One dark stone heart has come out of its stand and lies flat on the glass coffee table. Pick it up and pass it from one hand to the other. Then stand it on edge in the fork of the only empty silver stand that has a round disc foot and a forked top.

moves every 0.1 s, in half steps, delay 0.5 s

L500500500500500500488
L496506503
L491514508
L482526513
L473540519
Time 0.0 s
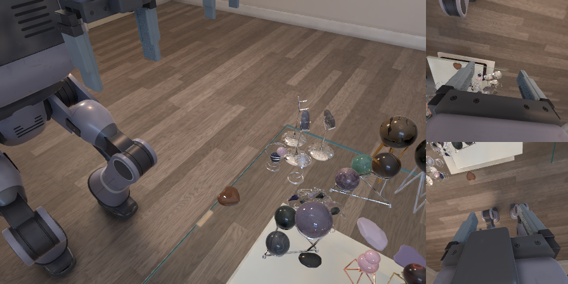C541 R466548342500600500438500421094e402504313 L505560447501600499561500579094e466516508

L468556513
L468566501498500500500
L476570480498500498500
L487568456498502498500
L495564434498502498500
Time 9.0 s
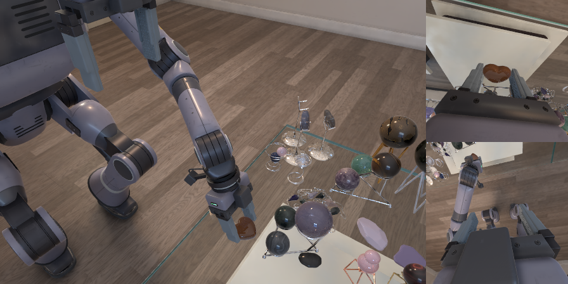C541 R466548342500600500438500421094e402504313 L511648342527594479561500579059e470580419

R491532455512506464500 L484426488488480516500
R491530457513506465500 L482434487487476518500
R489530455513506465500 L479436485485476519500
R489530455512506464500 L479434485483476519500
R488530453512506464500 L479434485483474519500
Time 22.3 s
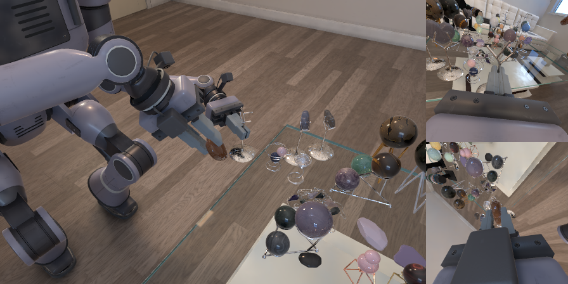C541 R496587347555583511417555498020e403544306 L515625395550519416415491447003e417607453

R499504518509512515500 L454496445500504500500e496498501
R500504510506508509500 L472500466e500500502
R501500504 L485500482500502500500
hold
R500500500500500500500
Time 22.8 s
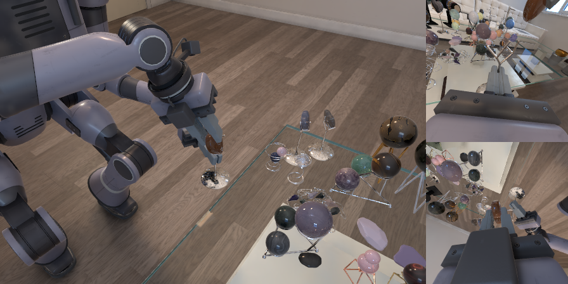C541 R496590354537592515408533521020e410543316 L496624372546518413413491452003e410606455

R500500500
R498500502
R489504510
R477510520
R468520530498500502500
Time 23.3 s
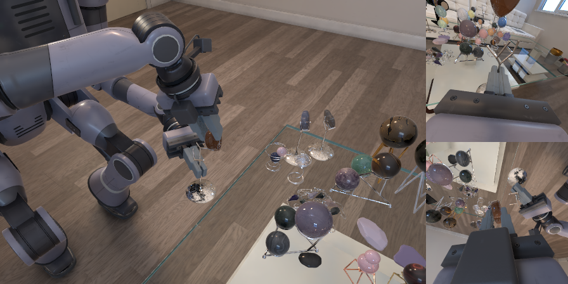C541 R496590357530594518408525529020e412543321 L489624363544518412412491454003e409606456

R467528532
R479536520
R491540508
R496534503
R498524500
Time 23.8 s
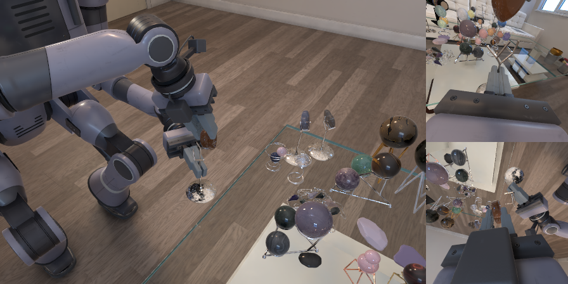C541 R492592360530594517408524529020e411544319 L489624363544518412411491454003e409606456

R500516500
R500510500
R500506500
hold
hold
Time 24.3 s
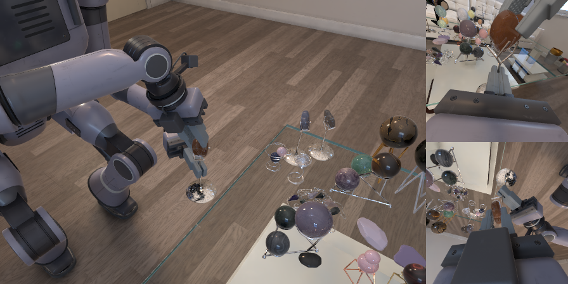C541 R488602364529594517407524529020e410548319 L489624363544518412411491454003e409606456

R500504500500500500512
hold
hold
hold
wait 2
R498494500
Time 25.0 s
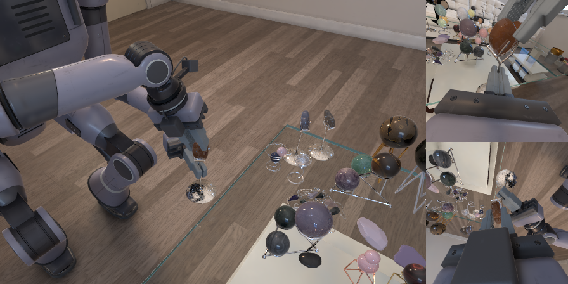C541 R488603364529594517407524529020e410549319 L489624363544519412412491454003e409606456

R496486499
R491468493
R484446488
R477428485500500500540
R473420484500500500540
R477428485500500500540
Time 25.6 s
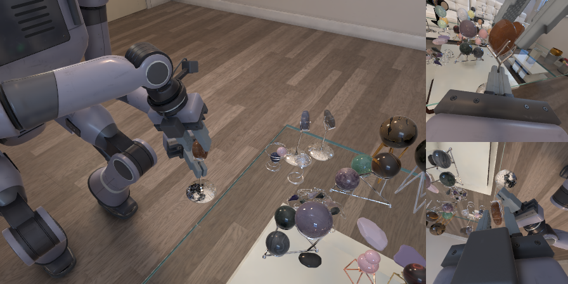C541 R488603364529594517407524529032e410550319 L490624363544518412411491454003e409606456

R484448490500500502540
R491470495500500502540
R496486499500500500531
hold
hold
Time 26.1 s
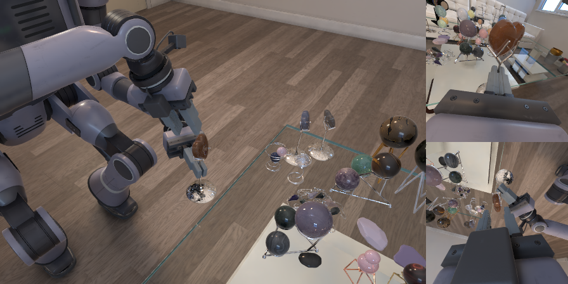C541 R483588361530594517407524529032e407542312 L489624363544518412411491454003e409606456

hold
hold
hold
L508500511
L518500521
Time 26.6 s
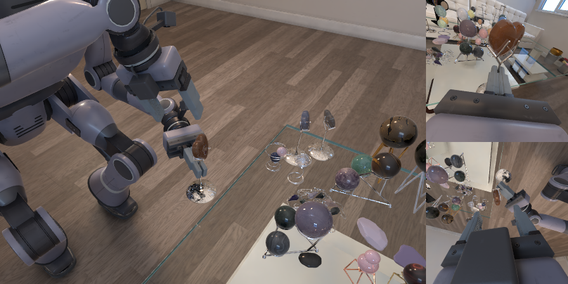C541 R481580359529594517407524529072e406538309 L489624363544519412411491454003e409606456

L531500540500498500500
L544502556500496500500
L556504570500494500500
L564504581500494500500
L569504584500494500500
L569504584500494500500
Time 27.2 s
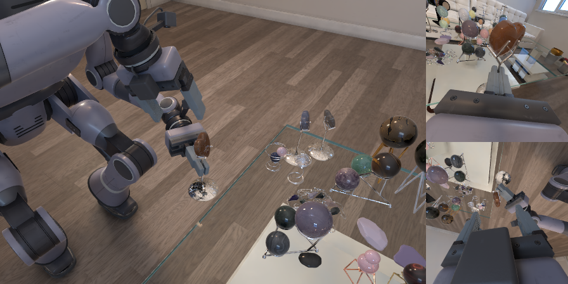C541 R481580359529594517407524529080e406538310 L491624365544519412412491454003e411606457

L569502584500494500500
L569502586500494500500
L569504586500494500500
L569504586502494500500
L569504584502494500500
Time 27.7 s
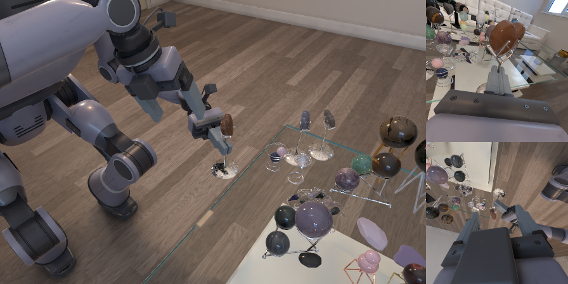C541 R481580359529594517407524529080e406538310 L507625385548519414414491450003e418605467

L568504582500494500500
L569504574500494500500
L568504558502492500500
L570506533
L568508507500494500500
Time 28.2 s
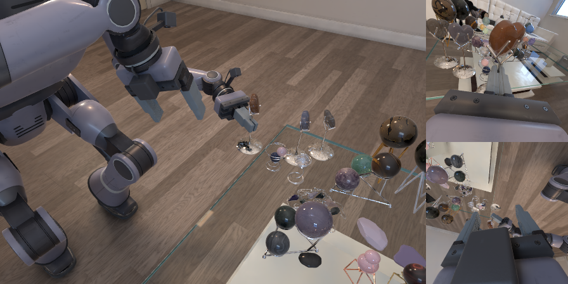C541 R481580359529594517407524529080e406538310 L525626409552519417417491446003e429603473

L563508488500494500500
L555510475502496500500
L545512476502496500500
L532516483
L518516489
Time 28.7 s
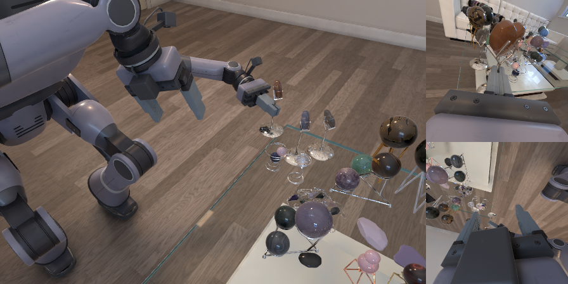C541 R481580359529594517407524529080e406538310 L544627426556519420420491441003e443600474

L511512494
L506508497
L504506499
hold
hold
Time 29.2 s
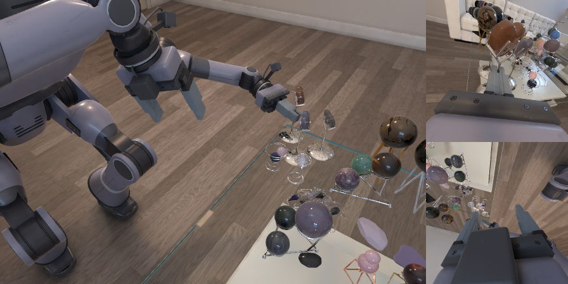C541 R481580359529594517407524529080e406538310 L558631421559519422422491439003e457596465

L498502500
hold
L498502500500500500519
hold
hold
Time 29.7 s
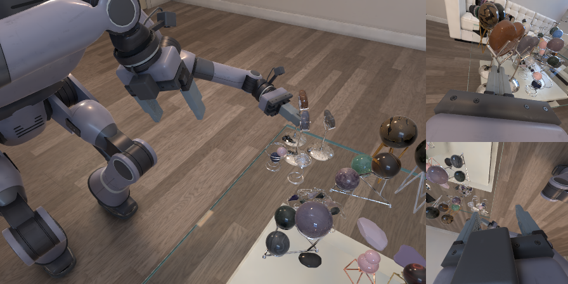C541 R481580359529594517407524529080e406538310 L559633420559519422422491439003e460595463

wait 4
L495498507
L488496516
L473492533
L459486549500500500540
L452484563500500500540
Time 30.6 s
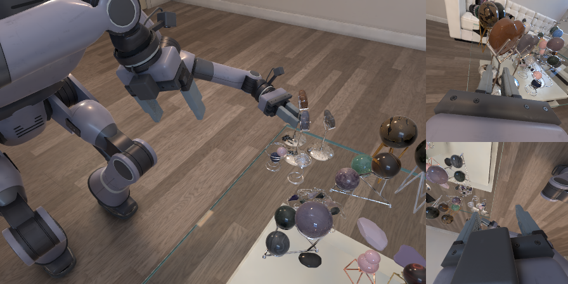C541 R481580359529594517407524529080e406538310 L559633420559519422422491439022e460595463

L448484565498502500540
L458488552498502500540
L475492533500500498540
L488496516500500498529
hold
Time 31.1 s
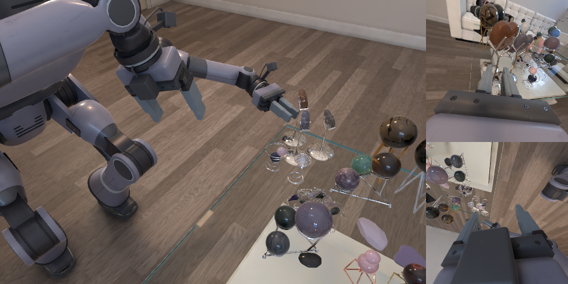C541 R481580359529594517407524529080e406538310 L554631427560519422422491438022e453598469

hold
hold
L500500500
hold
hold
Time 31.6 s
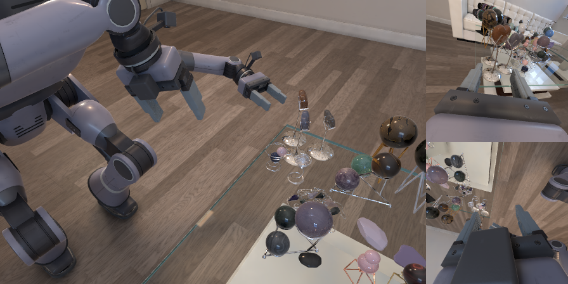C541 R481580359529594517407524529080e406538310 L544628439559519422422491438062e443599478

hold
hold
hold
hold
hold
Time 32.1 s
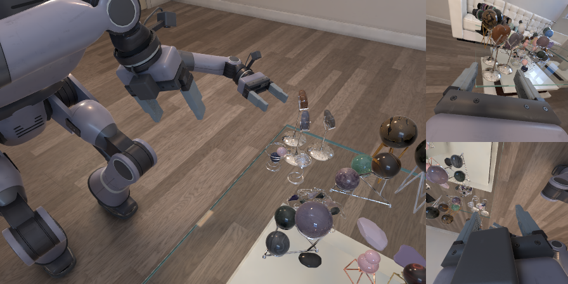C541 R481580359529594517407524529080e406538310 L544628439559518422422491439080e443599478

hold
hold
hold
hold
